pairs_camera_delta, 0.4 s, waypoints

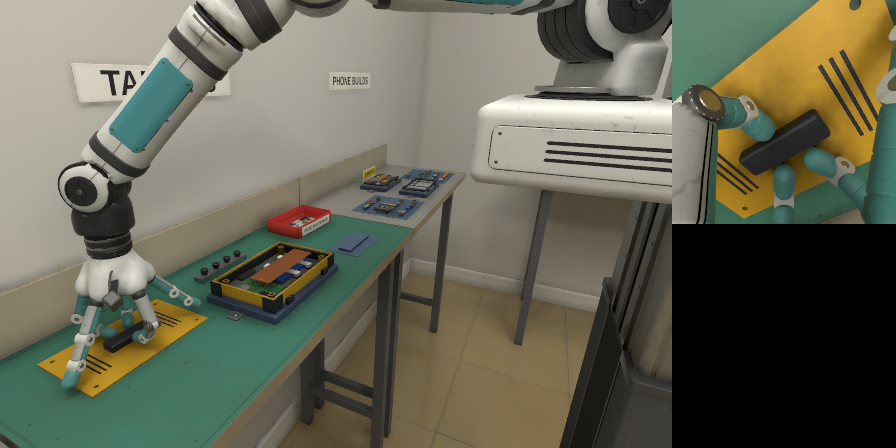R -334 180 634, -1 94 35, -89 -17 43, 34, tips 0 -25 132, 111 -36 131, 14 20 133, -15 21 132, -109 -36 132. Base. Camera 401, 1 -94 -35

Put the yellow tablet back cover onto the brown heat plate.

position x=-1 y=+2 z=+1 grip=-13 thumb thumb_x=+0 thumb_y=+5 thumb_z=+0 index index_x=+2 index_y=-1 index_z=-2 middle middle_x=-3 middle_y=-5 middle_z=+0 ring ring_x=+5 ring_y=-7 ring_z=+0 little little_x=-4 little_y=-1 little_z=-4 | base forward=+0 left=+0 turn_left=+0.0
